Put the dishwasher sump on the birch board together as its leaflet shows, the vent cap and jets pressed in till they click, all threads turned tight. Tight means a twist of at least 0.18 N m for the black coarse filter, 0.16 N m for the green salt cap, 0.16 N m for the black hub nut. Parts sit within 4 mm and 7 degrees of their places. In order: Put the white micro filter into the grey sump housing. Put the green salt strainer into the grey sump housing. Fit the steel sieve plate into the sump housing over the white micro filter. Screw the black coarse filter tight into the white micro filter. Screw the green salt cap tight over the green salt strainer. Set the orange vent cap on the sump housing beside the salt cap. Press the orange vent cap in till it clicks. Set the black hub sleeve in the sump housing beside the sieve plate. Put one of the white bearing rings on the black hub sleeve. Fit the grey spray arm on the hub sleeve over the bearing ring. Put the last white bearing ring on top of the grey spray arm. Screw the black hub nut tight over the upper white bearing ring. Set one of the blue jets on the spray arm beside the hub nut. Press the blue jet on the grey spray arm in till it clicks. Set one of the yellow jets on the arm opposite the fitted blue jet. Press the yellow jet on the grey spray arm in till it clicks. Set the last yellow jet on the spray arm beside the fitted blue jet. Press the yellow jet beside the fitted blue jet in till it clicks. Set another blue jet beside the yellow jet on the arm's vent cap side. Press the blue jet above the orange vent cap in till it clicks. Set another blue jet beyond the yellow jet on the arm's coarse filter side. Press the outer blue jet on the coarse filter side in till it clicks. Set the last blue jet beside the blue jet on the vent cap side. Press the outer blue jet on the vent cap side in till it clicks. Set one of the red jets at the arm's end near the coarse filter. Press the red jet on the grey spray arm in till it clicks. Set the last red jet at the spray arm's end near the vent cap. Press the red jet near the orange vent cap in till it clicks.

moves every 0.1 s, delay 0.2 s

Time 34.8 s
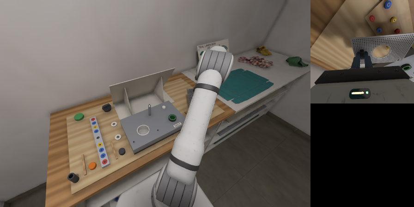C544 R569635421474597500504501400012e547546343

R467496456499469499500
R461499459499472500500
R458501461499475500500
R457503464499478500500
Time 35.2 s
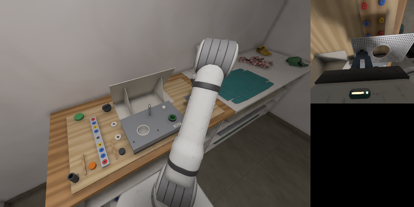C544 R559634404477597490544501410012e541538335

R456503466499479500500
R455504467499480500500
R455504467499481500500
R455504467500481500500
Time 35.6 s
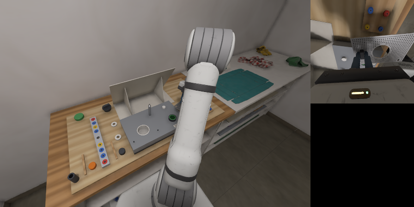C544 R540635389482597482571500430012e530529325

R455504468500481500500
R455504468499481500500
R455504468499481500500
R455504468500480501500
